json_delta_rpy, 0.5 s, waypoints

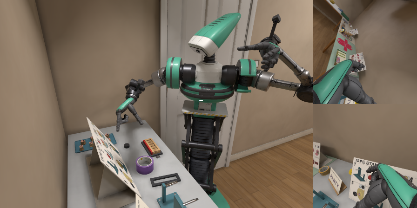R 458 -339 305, 44 44 -78, 71 -71 0, 72, tips 15 -12 123, 15 106 124, 6 44 74, -10 40 66, -22 39 59. L 426 130 634, 54 -84 -9, -82 -55 18, 96, tips 15 12 123, 21 -106 124, 4 -106 125, -13 -107 122, -28 -104 102. Base. Camera 1162 -40 718, -90 -22 -38, -23 97 -1

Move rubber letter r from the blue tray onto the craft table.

{"right": {"position": {"x": -32.1, "y": -73.8, "z": 35.6}, "rotation": {"roll": -0.3, "pitch": 0.4, "yaw": -1.3}, "grip": 0.45, "thumb": {"thumb_x": 0.2, "thumb_y": 19.6, "thumb_z": 1.8}, "index": {"index_x": 0.1, "index_y": -21.3, "index_z": 1.9}, "middle": {"middle_x": 0.0, "middle_y": 0.0, "middle_z": -0.1}, "ring": {"ring_x": 0.0, "ring_y": 0.2, "ring_z": 0.4}, "little": {"little_x": 0.2, "little_y": 0.0, "little_z": 0.0}}, "left": {"position": {"x": -0.3, "y": -0.2, "z": 0.1}}, "base": {"forward": -0.1, "left": -0.2, "turn_left": 0.0}}
